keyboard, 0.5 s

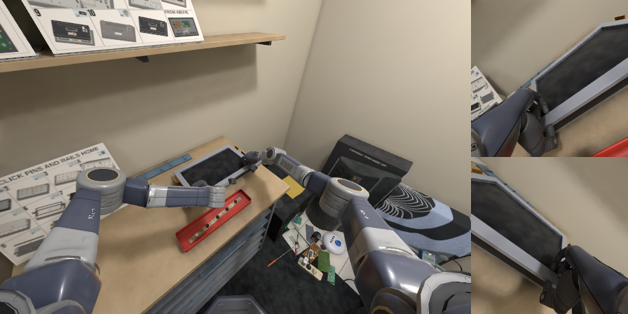R 70 635 608, -11 98 14, -63 -18 75, 12, tips 17 29 106, 17 66 108, 6 45 63, -10 43 56, -22 42 51. L -149 636 426, -11 98 15, 63 18 -76, 12, tips 15 -28 105, 17 -65 108, 6 -45 62, -10 -43 56, -22 -42 51. Base. Camera 678, 0 67 74, 100 0 0

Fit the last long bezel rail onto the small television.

R> a4 r12 s1 x12 L> a3 r13 s1 x12
